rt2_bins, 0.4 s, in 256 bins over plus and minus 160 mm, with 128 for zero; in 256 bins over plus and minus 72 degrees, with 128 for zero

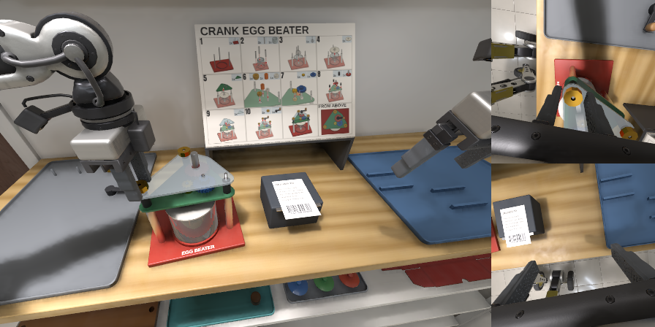R 376 -300 227, 34 6 -94, 18 -98 0, 110. L 392 175 177, 1 0 -100, 100 2 1, 35. Base. Camera 127 -2 420, 80 -2 -60, -2 -100 0

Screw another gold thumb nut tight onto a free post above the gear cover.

0 128 128 128 128 128 128 0 128 128 128 128 128 128 255 128 128 128
